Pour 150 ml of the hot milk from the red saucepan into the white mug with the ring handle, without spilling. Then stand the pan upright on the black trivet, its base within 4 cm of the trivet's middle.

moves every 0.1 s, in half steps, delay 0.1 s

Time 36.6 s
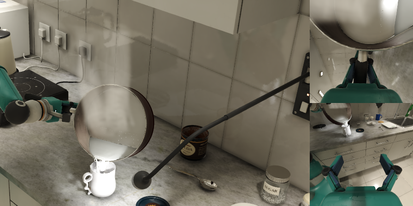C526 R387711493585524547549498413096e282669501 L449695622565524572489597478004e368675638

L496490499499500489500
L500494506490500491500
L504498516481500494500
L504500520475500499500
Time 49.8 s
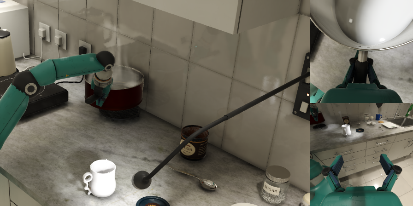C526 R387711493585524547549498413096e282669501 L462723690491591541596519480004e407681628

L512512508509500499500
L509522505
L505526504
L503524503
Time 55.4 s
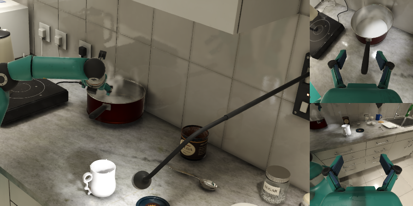C526 R387711493585524547549498413096e282669501 L460698668496565576598519489080e391670618

hold
hold
hold
hold
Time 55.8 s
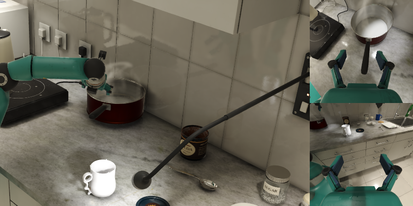C526 R387711493585524547549498413096e282669501 L460698668496565576598519489080e391670618

hold
hold
hold
hold
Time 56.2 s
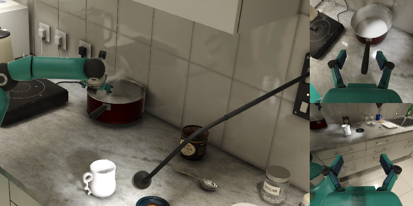C526 R387711493585524547549498413096e282669501 L460698668496565576598519489080e391670618

done
